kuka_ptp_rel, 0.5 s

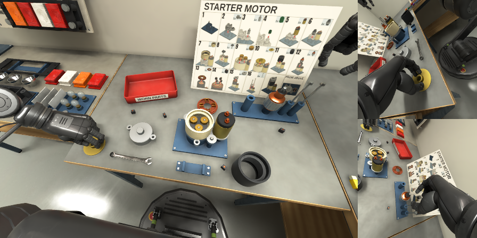R joints 123 67 -86 100 117 -79 -18, 460 -273 1064, 0 0 -100, 56 83 0, 14, tips 15 27 124, 15 68 125, 7 44 74, -10 40 66, -21 39 60. L joints 112 107 -109 127 119 -70 -67, 268 340 839, 1 -3 -100, -16 99 -3, 25, tips 15 -26 124, 24 -66 125, 6 -65 125, -10 -40 66, -21 -39 60. Torso joints 196. Base. Camera 137 14 1267, 53 12 -84, 17 -98 -3

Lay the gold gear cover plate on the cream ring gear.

R: GRIP(14.3)
L: PTP_REL {A1 0.00, A2 0.00, A3 0.01, A4 -0.07, A5 0.03, A6 -0.04, A7 -0.06}
L: GRIP(4.1)
L: SET_thumb({thumb_x 0.8, thumb_y -8.0, thumb_z -1.5})
L: SET_index({index_x 0.0, index_y 4.2, index_z 0.0})
L: SET_middle({middle_x 0.1, middle_y 5.2, middle_z -1.5})
